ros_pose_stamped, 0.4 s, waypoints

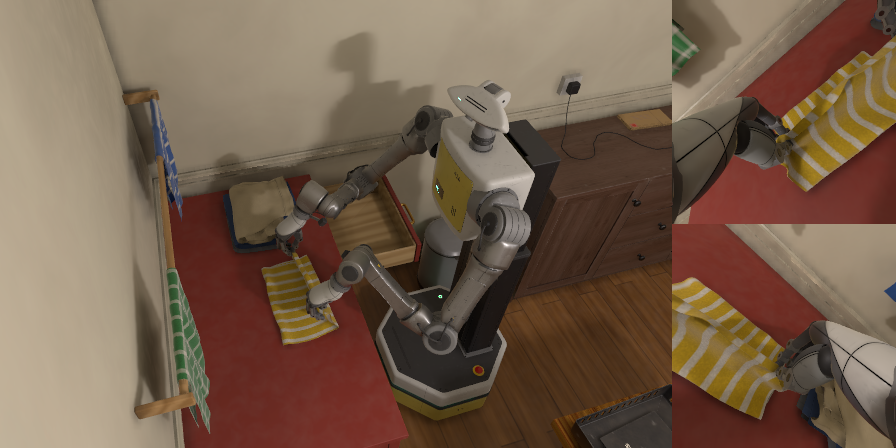R 604 -133 905, -11 -1 -99, 99 11 -11, 0, tips 19 53 130, 26 63 136, 6 58 134, -11 55 131. L 572 127 897, -7 0 -100, -99 7 7, 0, tips 20 -55 130, 27 -62 136, 5 -59 134, -11 -55 131. Base. Camera 804 1041 2328, -20 -65 -74, -96 28 0
right_pose: {position: {x: 0.6040, y: -0.1331, z: 0.9049}, orientation: {x: -0.665, y: -0.745, z: 0.038, w: 0.037}}
right_gripper: {position: 0.0000}
right_thumb: {thumb_x: 0.0193, thumb_y: 0.0530, thumb_z: 0.1298}
right_index: {index_x: 0.0261, index_y: 0.0631, index_z: 0.1357}
right_middle: {middle_x: 0.0057, middle_y: 0.0576, middle_z: 0.1336}
right_ring: {ring_x: -0.0110, ring_y: 0.0552, ring_z: 0.1313}
left_pose: {position: {x: 0.5723, y: 0.1271, z: 0.8973}, orientation: {x: 0.681, y: -0.732, z: -0.026, w: 0.025}}
left_gripper: {position: 0.0000}
left_thumb: {thumb_x: 0.0196, thumb_y: -0.0546, thumb_z: 0.1296}
left_index: {index_x: 0.0272, index_y: -0.0618, index_z: 0.1359}
left_middle: {middle_x: 0.0055, middle_y: -0.0588, middle_z: 0.1343}
left_ring: {ring_x: -0.0114, ring_y: -0.0550, ring_z: 0.1314}
base: {forward: 0.0000, left: 0.0000, turn_left: 0.000}

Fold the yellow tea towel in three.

right_pose: {position: {x: 0.6425, y: -0.1311, z: 0.8739}, orientation: {x: -0.660, y: -0.742, z: 0.085, w: 0.078}}
right_thumb: {thumb_x: 0.0213, thumb_y: 0.0767, thumb_z: 0.1160}
right_index: {index_x: 0.0217, index_y: 0.0402, index_z: 0.1249}
right_middle: {middle_x: 0.0057, middle_y: 0.0496, middle_z: 0.1295}
right_ring: {ring_x: -0.0110, ring_y: 0.0551, ring_z: 0.1313}
left_pose: {position: {x: 0.6078, y: 0.1321, z: 0.8713}, orientation: {x: 0.682, y: -0.720, z: -0.092, w: 0.086}}
left_thumb: {thumb_x: 0.0216, thumb_y: -0.0785, thumb_z: 0.1156}
left_index: {index_x: 0.0209, index_y: -0.0391, index_z: 0.1255}
left_middle: {middle_x: 0.0058, middle_y: -0.0496, middle_z: 0.1292}
left_ring: {ring_x: -0.0114, ring_y: -0.0555, ring_z: 0.1314}
